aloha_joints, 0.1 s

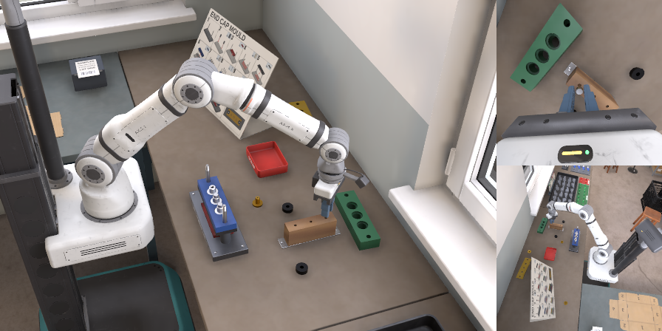R joints 27 40 79 0 61 17, 622 -281 834, 0 1 -100, -70 -72 0, 17. Torso joints 353. Base. Camera 69 -1370 2015, 22 73 -65, 96 -29 0
[0.465, 0.700, 1.380, 0.006, 1.063, 0.303, 0.16, 0.353, 0.000, 0.000, 0.000]

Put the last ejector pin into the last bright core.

[0.465, 0.701, 1.379, 0.006, 1.064, 0.303, 0.00, 0.353, 0.000, 0.000, 0.000]
